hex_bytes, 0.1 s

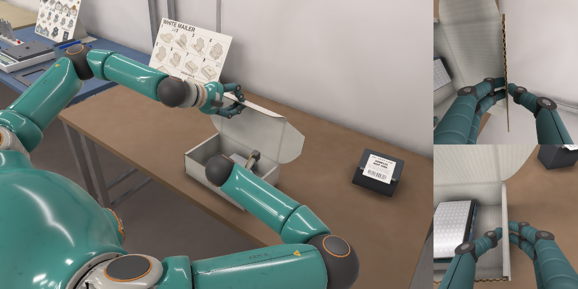R 126 659 674, 47 71 52, 74 0 -67, 4, tips 0 -11 145, 12 10 146, -12 10 146. L 72 468 816, 74 42 53, 34 -91 24, 0, tips 0 9 144, 12 -6 144, -12 -4 145. Base. Camera 1577, 1 60 80, 100 -1 0

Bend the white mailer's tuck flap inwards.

800800800800800800FFF80080080080080080080080080080779A84675D7C4812FFF800800800800800800800800800800800800
